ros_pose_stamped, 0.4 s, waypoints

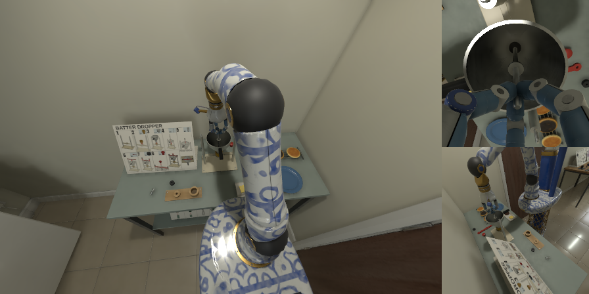R 517 42 292, 1 -3 -100, 59 -80 3, 1, tips 0 -6 146, 7 4 146, -9 5 146. Base. Camera 14 135 805, 61 -13 -78, -21 -98 0
pose: {position: {x: 0.5172, y: 0.0425, z: 0.2915}, orientation: {x: 0.950, y: 0.312, z: -0.001, w: 0.018}}
gripper: {position: 0.0011}
thumb: {thumb_x: 0.0000, thumb_y: -0.0063, thumb_z: 0.1455}
index: {index_x: 0.0073, index_y: 0.0044, index_z: 0.1460}
middle: {middle_x: -0.0094, middle_y: 0.0054, middle_z: 0.1462}
base: {forward: 0.0000, left: 0.0000, turn_left: 0.000}

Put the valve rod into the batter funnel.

pose: {position: {x: 0.5171, y: 0.0422, z: 0.2885}, orientation: {x: 0.950, y: 0.312, z: 0.000, w: 0.018}}
gripper: {position: 0.0000}
thumb: {thumb_x: 0.0000, thumb_y: -0.0023, thumb_z: 0.1430}
index: {index_x: -0.0002, index_y: 0.0014, index_z: 0.1420}
middle: {middle_x: -0.0014, middle_y: 0.0014, middle_z: 0.1417}
